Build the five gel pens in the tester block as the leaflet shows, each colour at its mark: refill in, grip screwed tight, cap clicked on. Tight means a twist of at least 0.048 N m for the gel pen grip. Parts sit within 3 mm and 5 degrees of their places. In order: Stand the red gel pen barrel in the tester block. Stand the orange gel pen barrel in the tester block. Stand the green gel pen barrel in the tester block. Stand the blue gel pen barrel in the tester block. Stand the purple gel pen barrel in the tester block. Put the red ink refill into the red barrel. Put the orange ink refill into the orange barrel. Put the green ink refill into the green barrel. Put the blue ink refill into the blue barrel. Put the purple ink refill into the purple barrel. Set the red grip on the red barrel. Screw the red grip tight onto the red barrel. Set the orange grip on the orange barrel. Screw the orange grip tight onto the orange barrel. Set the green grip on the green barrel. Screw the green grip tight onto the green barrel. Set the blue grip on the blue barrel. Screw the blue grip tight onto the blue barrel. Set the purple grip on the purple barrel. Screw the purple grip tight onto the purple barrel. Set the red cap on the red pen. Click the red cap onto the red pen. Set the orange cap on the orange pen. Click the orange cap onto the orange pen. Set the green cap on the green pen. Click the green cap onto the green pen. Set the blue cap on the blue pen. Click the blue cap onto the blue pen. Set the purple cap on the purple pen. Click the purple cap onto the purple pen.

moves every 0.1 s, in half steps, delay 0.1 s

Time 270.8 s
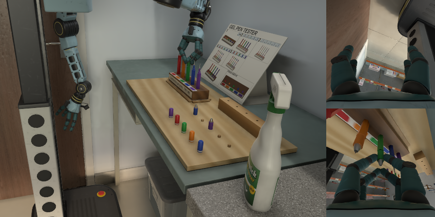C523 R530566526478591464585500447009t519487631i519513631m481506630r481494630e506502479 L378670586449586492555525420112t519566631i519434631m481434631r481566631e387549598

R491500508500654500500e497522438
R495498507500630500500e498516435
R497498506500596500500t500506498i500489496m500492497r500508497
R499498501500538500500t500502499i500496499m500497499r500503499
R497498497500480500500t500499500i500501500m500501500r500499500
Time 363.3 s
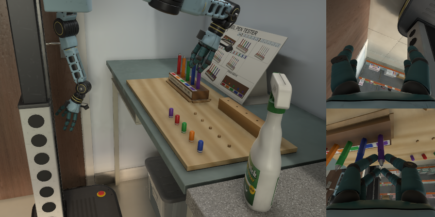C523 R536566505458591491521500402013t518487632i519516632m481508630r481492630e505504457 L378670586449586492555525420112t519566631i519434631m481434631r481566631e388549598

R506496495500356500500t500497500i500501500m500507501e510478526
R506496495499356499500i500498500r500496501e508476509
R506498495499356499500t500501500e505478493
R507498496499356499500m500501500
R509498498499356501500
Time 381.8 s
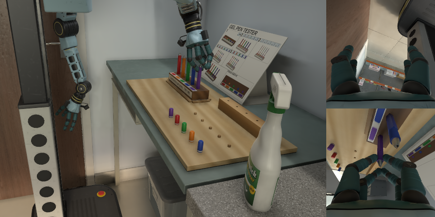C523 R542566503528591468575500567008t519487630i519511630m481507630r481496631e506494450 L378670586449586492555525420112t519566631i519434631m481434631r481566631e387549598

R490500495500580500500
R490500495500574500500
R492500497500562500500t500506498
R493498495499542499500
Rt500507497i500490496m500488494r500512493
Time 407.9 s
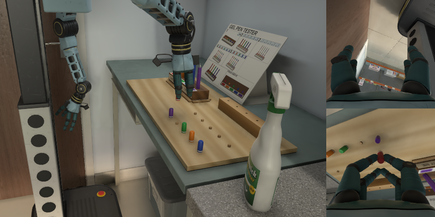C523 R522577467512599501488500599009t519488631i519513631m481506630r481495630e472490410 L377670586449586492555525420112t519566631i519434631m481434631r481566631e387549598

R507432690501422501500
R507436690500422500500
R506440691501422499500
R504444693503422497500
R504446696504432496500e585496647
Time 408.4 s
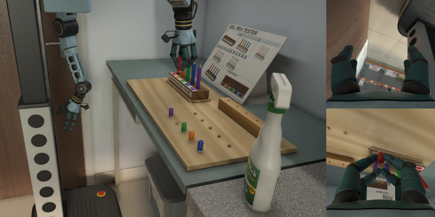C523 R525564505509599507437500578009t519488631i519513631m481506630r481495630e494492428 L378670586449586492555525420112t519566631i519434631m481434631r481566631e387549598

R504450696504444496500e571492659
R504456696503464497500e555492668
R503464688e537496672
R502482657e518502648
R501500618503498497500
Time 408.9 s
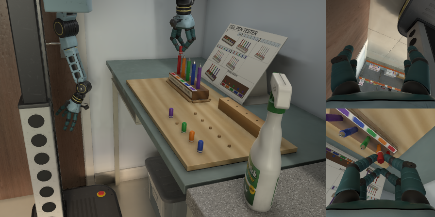C523 R526555548507599510416500555009t519488631i519513631m481506630r481495630e509491467 L378670586449586492555525420112t519566631i519434631m481434631r481566631e387549598

R499510568
R500508530
R501504507
hold
hold
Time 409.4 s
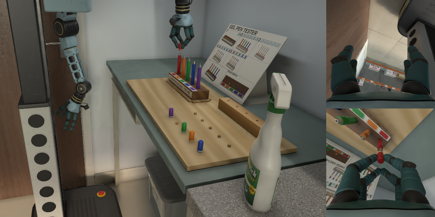C523 R526556557508599511416500554009t519488631i519513631m481506630r481495630e509492475 L377670586449586492555525420112t519566631i519434631m481434631r481566631e387549598

hold
hold
hold
R497500494
hold
hold
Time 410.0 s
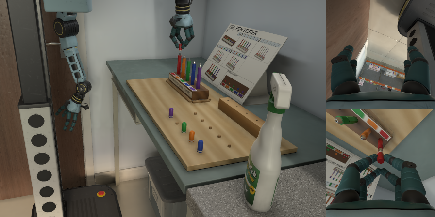C523 R526556557508599512416500554009t519488631i519513631m481506630r481495630e509492475 L378670586449586492555525420112t519566631i519434631m481434631r481566631e387549598

hold
hold
R499508499500500503500
R501516499500500506500
R501522499t500509496i500488496
R499524499t500507497i500491497m500492496r500508496
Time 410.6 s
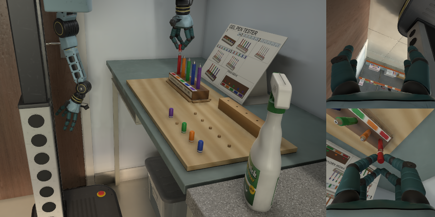C523 R526558556506599511416499555009t519488631i519513631m481506630r481495630e509493475 L378670586449586492555525420112t519566631i519434631m481434631r481566631e387549598

R499516499501500501500t500502499i500497499m500497499r500503499
Rt500498500i500500499m500501500r500499500
Rt500496500i500503499m500503500r500497500
Rt500495501i500504500m500505500r500495500
Rt500493500i500506500m500509500r500489500
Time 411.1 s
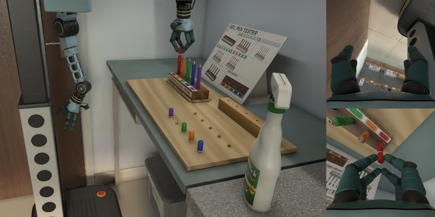C523 R526560556505599512416498555013t519486631i519515631m481508630r481493631e508494475 L378670586449586492555525420112t519566631i519434631m481434631r481566631e387549598

Rt500497500i500503500m500509500
hold
hold
R497496497
R497490497
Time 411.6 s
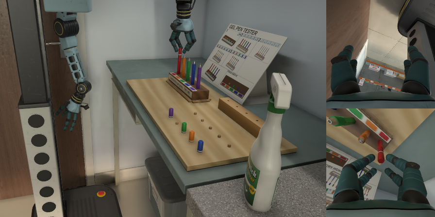C523 R526560556505599512416498554022t519481631i519519631m481518630r481483631e508494475 L378670586449586492555525420112t519566631i519434631m481434631r481566631e387549598

R497476500r500499500
R499464501t500504500i500495500m500497500r500504500
R500466500
R499476499t500504500
R499488499t500504500i500495500m500497500r500504500
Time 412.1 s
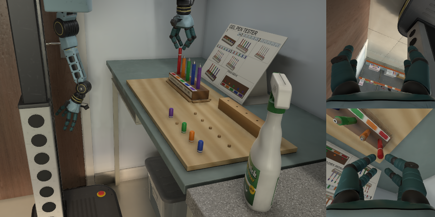C523 R526556556505599512416498554016t519484631i519516631m481516630r481484631e509493475 L378670586449586492555525420112t519566631i519434631m481434631r481566631e387549598

Rt500504500i500495500m500497500r500504500
Rt500504500i500495500m500497500r500504500
Rt500504500i500495500m500497501r500504500
Rt500504500i500495500m500497501r500504500
Rt500504500i500495500m500496500r500504500
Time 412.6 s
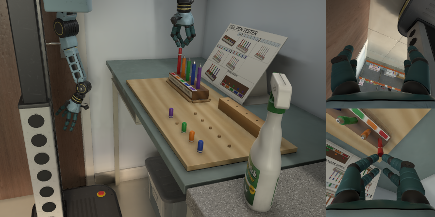C523 R526555557505599512416498554003t519490631i519509631m481512631r481490631e509492475 L378670586449586492555525420112t519566631i519434631m481434631r481566631e387549598

Rt500504500m500495500r500504500
R497504497t500504500m500495500r500504500
R499510499m500495500
R497516500t500503499i500494498m500497499r500503499
R499520501t500504498i500492497m500495498r500506498
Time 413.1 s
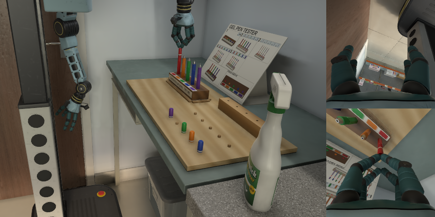C523 R526555557505599512416498554000t519494632i519507632m481508632r481494631e509492475 L378670586449586492555525420112t519566631i519434631m481434631r481566631e387549598

R499528501t500515492i500475486m500479487r500522487
R500534500t500525484i500462471m500465473r500536473
R500536500t500531477i500456460m500459463r500541462
Rt500531478r500540463
R503536500m500460464
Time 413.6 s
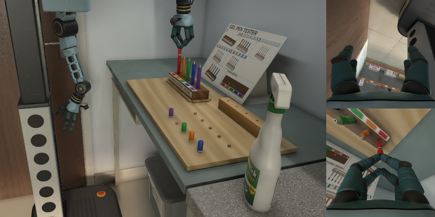C523 R526556557505599512416498554000t519494631i519506631m481506630r481496630e509493476 L377670586450586492555525420112t519566631i519434631m481434631r481566631e388549598

hold
hold
R503510497
R502488487501502499500e504486483
R503484449501512499500
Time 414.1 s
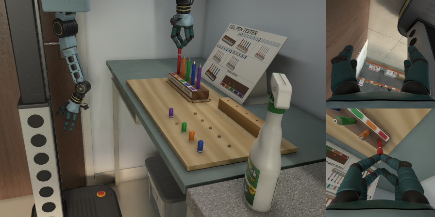C523 R526556557505599511416498554000t519494631i519506631m481506630r481496630e509493477 L377670586450586492555525420112t519566631i519434631m481434631r481566631e388549598

R502484401501524499500i500457461m500460465r500539464
R500492354500536500500t500522486i500466475m500470477r500529477
R498506321499542501500t500499498i500492493m500493494r500505494
R500520312499544501500t500485501i500512499m500512500r500486500e461496347
R502530312497546503500t500485502i500515500m500514501r500484501e447494351
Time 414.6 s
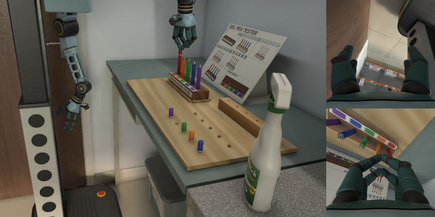C523 R527555538507599511426498568000t518495629i519505631m481506630r481496630e508491457 L377670586449586492555525420112t519566631i519434631m481434631r481566631e387549598

R502534315496546501500t500488502
R501534316496546501500
R498536313496546501500
R500536312496548501500
R500538312497548500500
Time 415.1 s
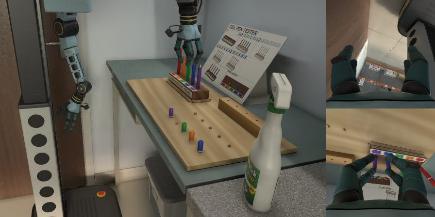C523 R528561500509599507451499587023t518480631i519520631m481519631r481480631e494491427 L378670586449586492555525420112t519566631i519434631m481434631r481566631e387549598

R501540313497546500500
R502542315497546500500
R501542316499546499500
R502544317497546497500
R502546317497546497500
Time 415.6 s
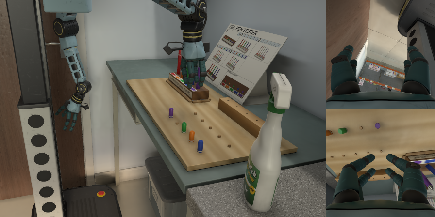C523 R529570462511599503482499598024t518480631i519520631m481520631r481480631e473488410 L378670586449586492555525420112t519566631i519434631m481434631r481566631e387549598

R502548320497546497500
R502550329497544497500
R500552363499536496500
R499552404499526496500
R498538448497516497500
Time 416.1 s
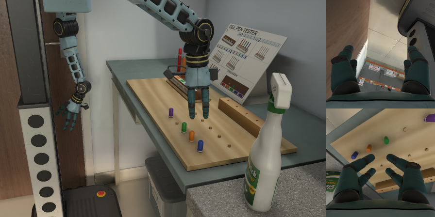C523 R531580427513599499513499599024t518480631i519520631m481520631r481480631e462485405 L378670586449586492555525420112t519566631i519434631m481434631r481566631e387549598

hold
R499506493
hold
hold
hold
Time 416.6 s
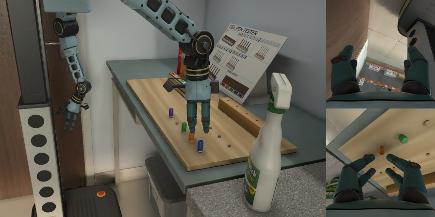C523 R531585420514599497520500598024t518480631i519520631m481520631r481480631e463486405 L378670586449586492555525420112t519566631i519434631m481434631r481566631e387549598

hold
R498498504
R498498507
R498498507
hold
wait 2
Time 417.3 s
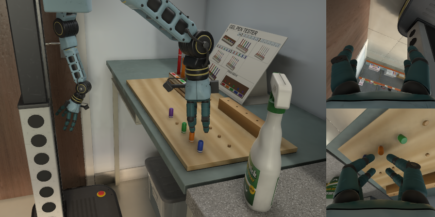C523 R531585420514599497520500598024t518480631i519520631m481520631r481480631e463486405 L378670586449586492555525420112t519566631i519434631m481434631r481566631e387549598

R497514503
R496530504
R496540504
R498540504
R499528501
hold
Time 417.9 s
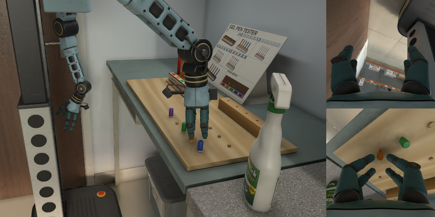C523 R530591421514599497520500598024t518480631i519520631m481520631r481480631e466488406 L378670586449586492555525420112t519566631i519434631m481434631r481566631e387549598

hold
Rt500505500i500495500m500496500r500504500
hold
Rt500505500i500495500m500496500r500504500
Rt500505500i500495500m500496500r500504500
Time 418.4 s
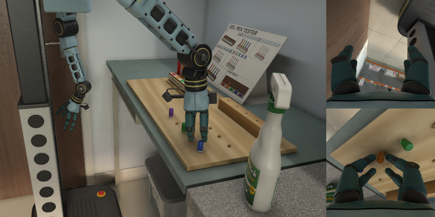C523 R530593421514599497520500598017t518484631i519517631m481517631r481482631e467488407 L378670586449586492555525420112t519566631i519434631m481434631r481566631e387549598

Rt500505500i500495500m500496500r500504500
Rt500505500i500495500m500496500r500504500
Rt500499500i500501500m500496500r500504500
Ri500500499m500496500r500504500
Ri500500499m500496500r500504500
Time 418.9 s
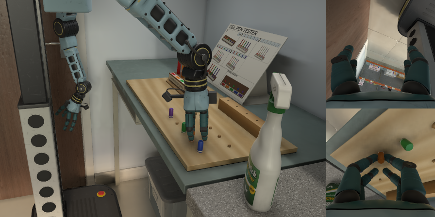C523 R530592421514599497520500598011t518487632i519514632m481512631r481488631e467488407 L378670586449586492555525420112t519566631i519434631m481434631r481566631e387549598

Rm500496500r500504500
Rm500496500r500504500
Rm500496500r500504500
Rt500502499i500498499m500499499r500501499
Rt500506498i500492497m500494497r500506497
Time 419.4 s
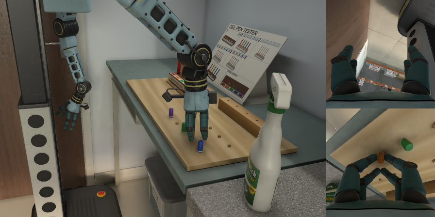C523 R530593421514599497520500598013t518486631i519515631m481507631r481493631e467488407 L378670586449586492555525420112t519566631i519434631m481434631r481566631e387549598

Rt500509497i500488496m500489495r500511495
Rt500509496i500486495m500488494r500512494
Rt500508497i500487495
Rr500511495
hold
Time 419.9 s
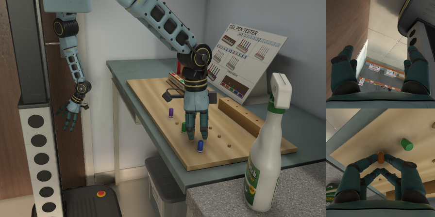C523 R530593421514599497520500598009t518488630i519513631m481505630r481494630e467488407 L378670586449586492555525420112t519566631i519434631m481434631r481566631e387549598

hold
R499486501
R498472510
R499446541
R497426581
R499416625
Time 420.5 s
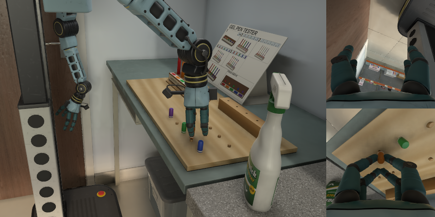C523 R530589422514599497520500598009t518488631i519513631m481505630r481494630e465487406 L378670586449586492555525420112t519566631i519434631m481434631r481566631e387549598

R499418657500496500500
R500426676501484501500
R501432686500468503500
R500438688500454503500
R499442690500444503500
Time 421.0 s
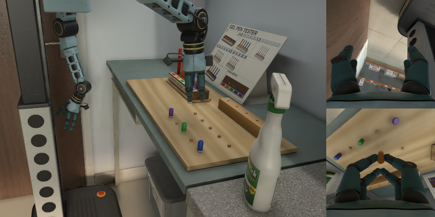C523 R530573452514599498513500599009t518488631i519513631m481505630r481494630e470488408 L378670586449586492555525420112t519566631i519434631m481434631r481566631e387549598

R499446690500440503500e600520569
R497450691501438501500
R497450691501436501500
R497454691501436501500
R499456693503438500500
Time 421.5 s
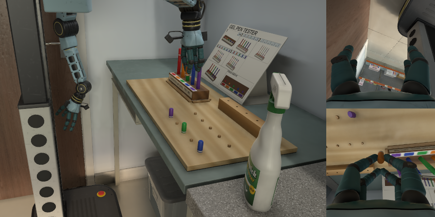C523 R531562495511599503468500595009t518488631i519513631m481505630r481494630e494493428 L378670586449586492555525420112t519566631i519434631m481434631r481566631e387549598

R497460691501438499500e582506641
R497462691503438497500e569498648
R496470684504440496500e553496651
R495488653504450496500
R497504613504462496500
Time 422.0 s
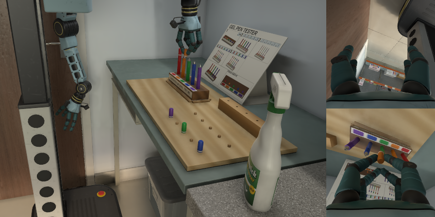C523 R531555530509599508434500575009t518488631i519513631m481505630r481494630e506494452 L378670586449586492555525420112t519566631i519434631m481434631r481566631e387549598

R497510565503478497500
hold
hold
hold
hold
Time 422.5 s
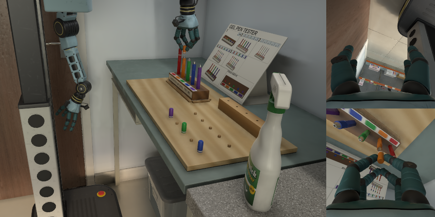C523 R530556545509599510422500562009t518488631i519513631m481505630r481494630e508495465 L378670586449586492555525420112t519566631i519434631m481434631r481566631e387549598

hold
hold
hold
R499500496
hold
R499500496
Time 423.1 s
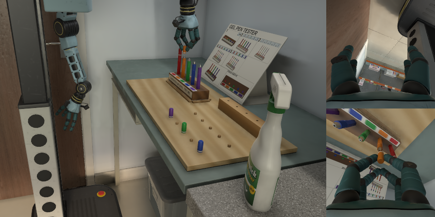C523 R530556545509599511422500563009t518488631i519513631m481505630r481494630e508495464 L378670586449586492555525420112t519566631i519434631m481434631r481566631e387549598

hold
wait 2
R499508496
R499516496
R499522496499500499500
R500524497t500505498i500490496m500492496r500508496
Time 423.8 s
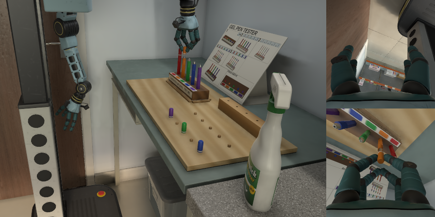C523 R531557544509599511422500563009t518488631i519513631m481505630r481494630e508495464 L378670586449586492555525420112t519566631i519434631m481434631r481566631e387549598

Rt500502500i500497499m500497499r500503499
Rt500499500i500501500m500501500r500499500
Rt500497500i500503500m500503500r500497500
Rt500495500i500505500m500505500r500495500
Rt500493500i500507500m500510500r500490500
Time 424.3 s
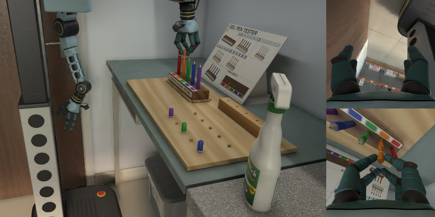C523 R531560544509599510422501563012t518486631i519515631m481507631r481492631e508497464 L378670586449586492555525420112t519566631i519434631m481434631r481566631e387549598

Rt500497500i500503500m500510500
hold
Ri500499500
R497496497
R497490497r500499500
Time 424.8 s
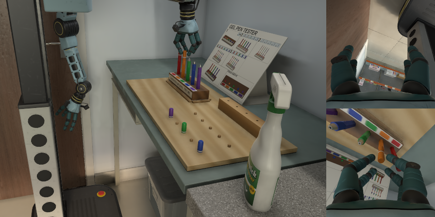C523 R531560544509599510422501563022t518482631i519519631m481518631r481483631e508497464 L378670586449586492555525420112t519566631i519434631m481434631r481566631e387549598

R497476500
R499464501t500505500i500495500m500496500r500504500
R499466501
R497476500t500505500
Rt500505500i500495500m500496500r500504500
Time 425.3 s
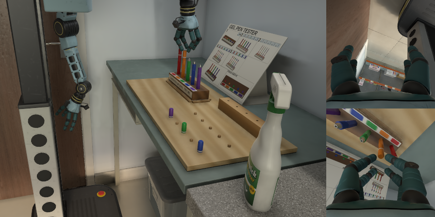C523 R531555544509599510422501563013t518486631i519515631m481515630r481485631e508495464 L378670586449586492555525420112t519566631i519434631m481434631r481566631e387549598

Rt500505500i500495500r500504500
Rt500505500m500496500
Rt500505500i500495500m500496500r500504500
Rt500505500i500495500r500504500
Ri500495500m500496500
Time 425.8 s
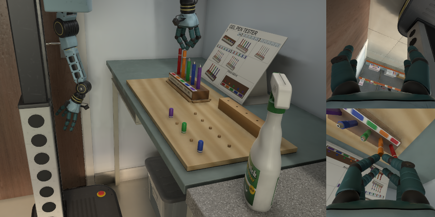C523 R531554544509599510422501563001t518492631i519510631m481511630r481489631e508494464 L378670586449586492555525420112t519566631i519434631m481434631r481566631e387549598

R499504499i500496500m500496501r500504501
R499510499r500504501
R500518500i500498499m500498500r500502500
R500520500t500505498i500493497m500495498r500505498
R500528500t500517491i500476487m500479487r500521487
